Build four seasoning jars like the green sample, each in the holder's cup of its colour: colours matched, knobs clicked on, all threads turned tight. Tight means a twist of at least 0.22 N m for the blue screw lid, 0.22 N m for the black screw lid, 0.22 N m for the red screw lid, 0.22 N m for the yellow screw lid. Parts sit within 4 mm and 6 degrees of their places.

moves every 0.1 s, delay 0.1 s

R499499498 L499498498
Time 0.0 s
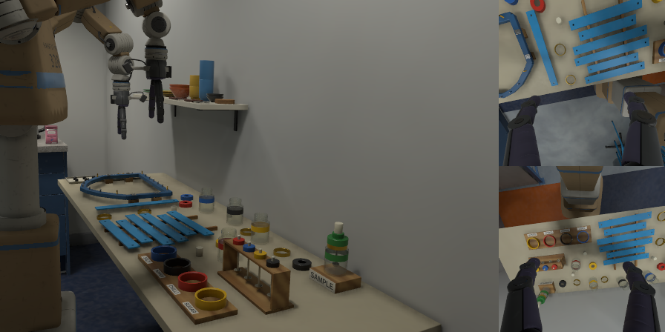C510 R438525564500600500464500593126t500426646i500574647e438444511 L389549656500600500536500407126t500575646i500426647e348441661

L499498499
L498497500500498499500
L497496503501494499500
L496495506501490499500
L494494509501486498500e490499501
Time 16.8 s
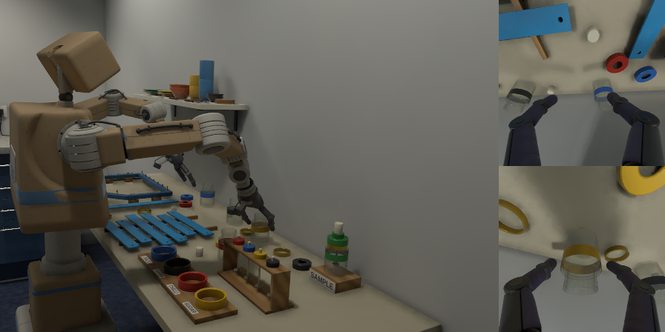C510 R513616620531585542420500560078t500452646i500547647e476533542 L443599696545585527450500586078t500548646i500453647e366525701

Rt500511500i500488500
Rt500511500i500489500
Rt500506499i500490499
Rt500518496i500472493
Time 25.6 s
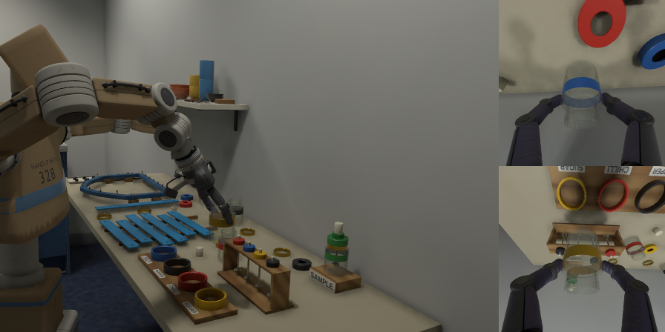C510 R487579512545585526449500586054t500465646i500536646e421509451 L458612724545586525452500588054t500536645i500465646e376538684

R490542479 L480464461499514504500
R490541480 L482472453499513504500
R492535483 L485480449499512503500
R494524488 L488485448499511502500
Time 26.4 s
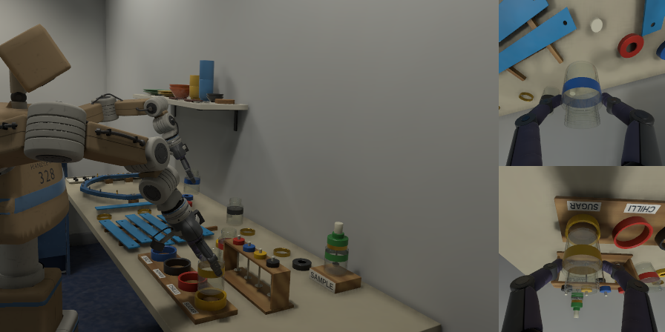C510 R483604501545585526449500586054t500465646i500536646e421524440 L447594687545589510482498598054t500536645i500465646e363530688

L493497444499511501500
L494496443498511501500
R498498499 L494497443498511501500
L493497444499511501500
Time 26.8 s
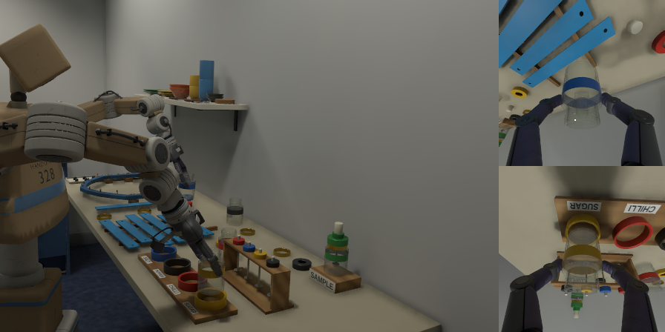C510 R483604501545585526449500586054t500465646i500536646e421524440 L446593663545589502498499600054t500536645i500465646e367527686

L493497443499512500500
R499498499 L494497445499511500500
L493497444498511500500e526488481
L493497445498511500500
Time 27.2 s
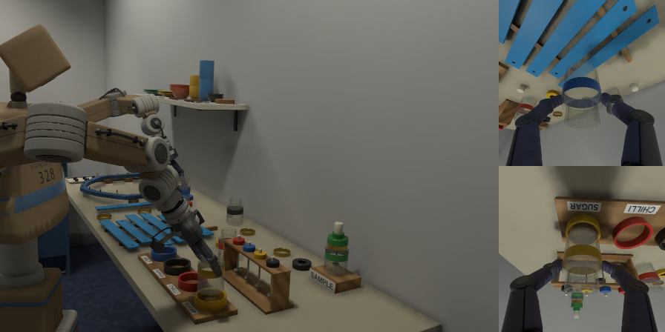C510 R483604500545585526449500586054t500465646i500536646e421524440 L444593640544590494514500599054t500536645i500465646e376524682

L493496445499511499500
L493497445499511499500
L494497446499510499500
L494497446499509499500e527491467
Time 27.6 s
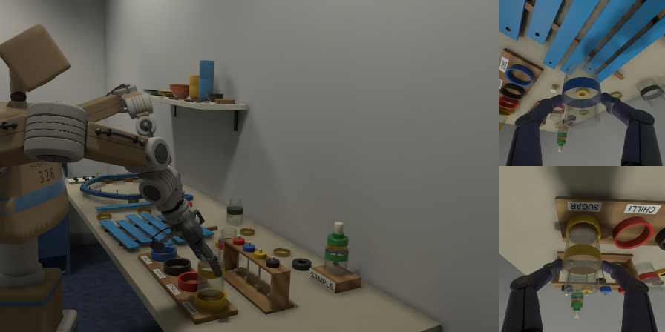C510 R483604500545585526449500586054t500465646i500536646e421524440 L442592616543589486529500596054t500536645i500465646e388519672

L494498445499509499500e527491462
L494499446499508499500e525494461
R499498500501500500500 L495501445498509498500e523497460
L497505446498511498500
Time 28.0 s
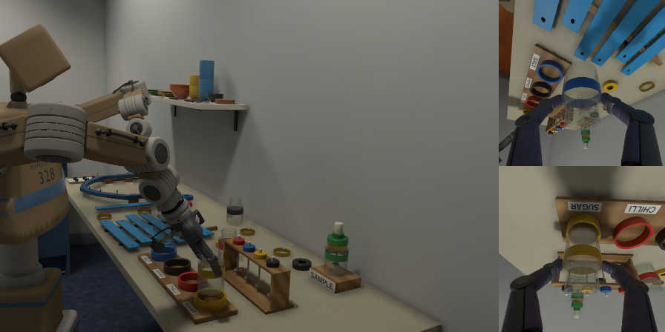C510 R483604500545585527449500586054t500465646i500536646e421524440 L441592593543588480541501591054t500536645i500465646e400515656

L500509453499512497500
L504515462498514496500
L504514475498512496500
L502507490
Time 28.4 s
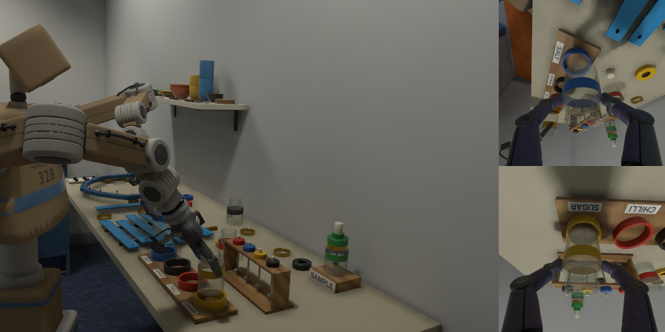C510 R483604500545585527449499586054t500465646i500536646e421524440 L442596571542586471556500583054t500536645i500465646e409518642

Rt500533489i500451478
hold
hold
hold
